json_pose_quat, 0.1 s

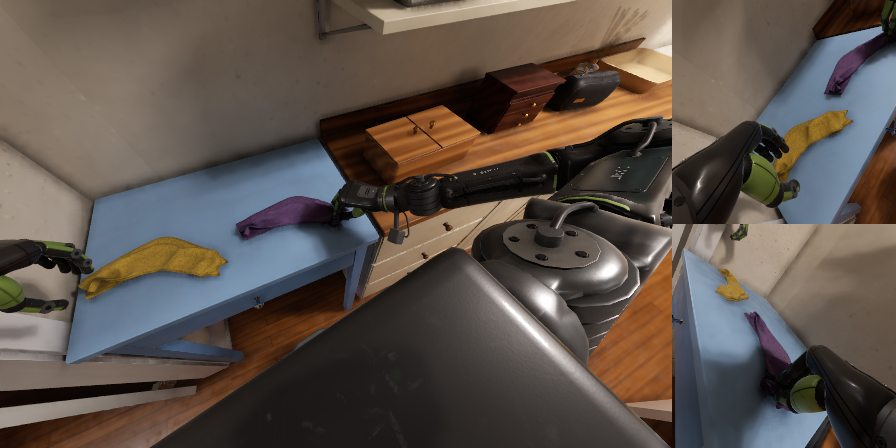R 366 -227 155, 32 23 -92, 74 55 39, 0, tips 15 40 125, 22 54 127, 4 51 127, -13 47 122, -27 49 110. L 402 266 285, 0 1 -100, -84 54 0, 41, tips 15 -19 124, 21 -75 125, 4 -74 125, -13 -75 122, -28 -77 109. Base. Camera 80 -37 640, 46 -29 -84, -53 -85 0
{"right": {"position": [0.366, -0.227, 0.155], "rotation": [0.095, 0.441, 0.875, 0.176], "gripper": 0.000, "thumb": [0.015, 0.040, 0.125], "index": [0.022, 0.054, 0.127], "middle": [0.004, 0.051, 0.127], "ring": [-0.013, 0.047, 0.122], "little": [-0.027, 0.049, 0.110]}, "left": {"position": [0.402, 0.266, 0.285], "rotation": [0.002, -0.481, 0.877, 0.003], "gripper": 0.041, "thumb": [0.015, -0.019, 0.124], "index": [0.021, -0.075, 0.125], "middle": [0.004, -0.074, 0.125], "ring": [-0.013, -0.075, 0.122], "little": [-0.028, -0.077, 0.109]}, "base": [0.000, 0.000, 0.000]}

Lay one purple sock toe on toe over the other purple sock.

{"right": {"position": [0.367, -0.227, 0.159], "rotation": [0.079, 0.447, 0.879, 0.145], "thumb": [0.017, 0.061, 0.117], "index": [0.020, 0.040, 0.121], "middle": [0.005, 0.043, 0.123]}, "left": {"thumb": [0.015, -0.018, 0.124], "middle": [0.005, -0.074, 0.125]}}
